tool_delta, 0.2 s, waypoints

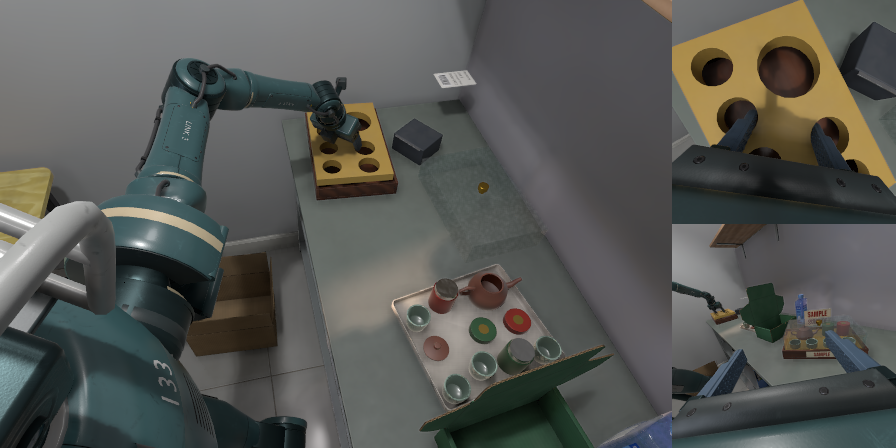R 125 613 -335, 48 7 87, 87 -8 -48, 110. L 39 754 857, 25 88 40, 86 -1 -52, 73. Base. Camera 1479, 2 79 61, 100 -2 0

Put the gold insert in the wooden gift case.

R500500500 L501501516500500500490 B500500500
